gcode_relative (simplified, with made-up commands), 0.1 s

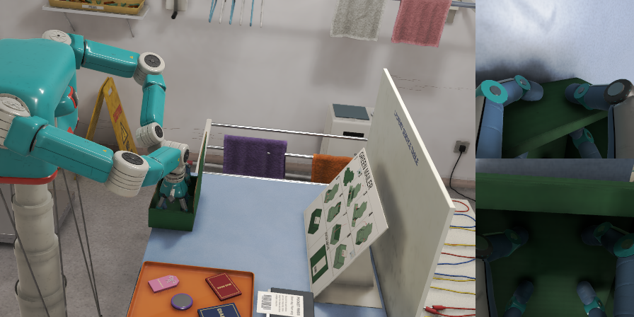R 450 -59 16, 0 0 -100, -67 75 0, 67, tips 0 -40 123, 40 0 123, 0 40 123, -39 0 123. L 480 75 37, 54 1 -84, 60 70 39, 33, tips 0 22 120, 23 0 120, 0 -25 121, -20 0 119. Base. Camera 481 -1591 1087, 9 87 -49, 99 -5 9

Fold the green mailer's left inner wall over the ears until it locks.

T1 G91 G1 X-0.3 Y-0.3 Z-0.9 A0.0 B0.0 C0.0 S67.7
T1 M100 (middle) 0.0 -1.2 0.2
T2 G91 G1 X0.6 Y0.9 Z-1.9 A0.1 B-0.2 C0.2 S18.7
T2 M100 (thumb) 0.0 1.2 0.6
T2 M100 (index) 4.0 0.0 1.8
T2 M100 (middle) 0.0 -4.5 1.5
T2 M100 (ring) -2.5 0.0 0.5
